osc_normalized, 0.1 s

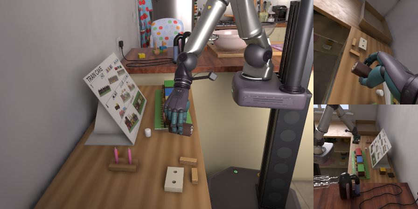R 333 392 78, 0 0 -100, 14 99 0, 42, tips 15 18 124, 24 75 126, 7 75 125, -10 41 61, -21 40 55. Base. Camera 203 1124 494, 26 -88 -40, -96 -27 -4

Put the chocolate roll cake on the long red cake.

[0.030, -0.061, 0.035, 0.004, 0.001, -0.112, 0.44, 0.000, 0.000, 0.000, 0.000, 0.000, 0.000, 0.000, 0.000, 0.000, 0.000, 0.000, 0.000, 0.000, 0.000, 0.000, 0.000, 0.000, 0.000]
